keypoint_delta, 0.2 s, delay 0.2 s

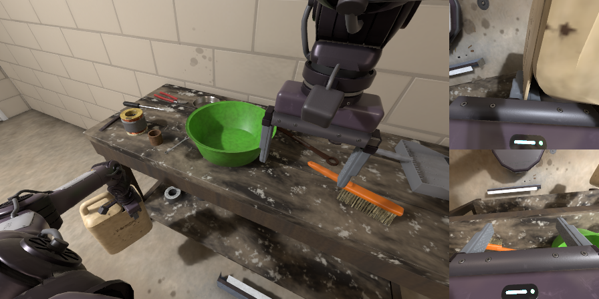R 122 222 213, 0 100 0, -90 0 44, 110. L -391 782 442, -2 100 -3, -72 0 70, 3. Head 26 41. Camera 1411, 0 66 75, 100 0 0

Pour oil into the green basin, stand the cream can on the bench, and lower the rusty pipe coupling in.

R501502502502501508497499498 L454450513489499492474499491 E500500
